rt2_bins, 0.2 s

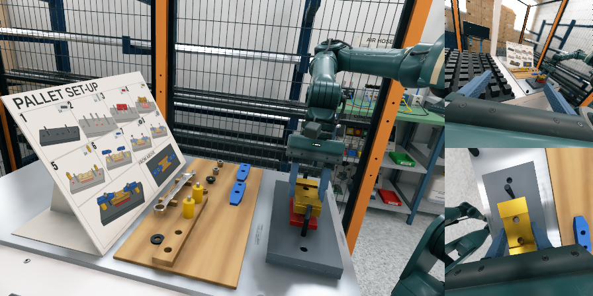R 325 -294 79, 20 22 -95, 76 -65 1, 50. L 439 278 287, 31 -95 -7, -95 -31 3, 110. Base. Camera 751 78 376, -46 -81 -37, -88 46 8

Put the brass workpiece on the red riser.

0 128 128 125 128 128 128 161 128 128 128 128 128 128 0 128 128 128
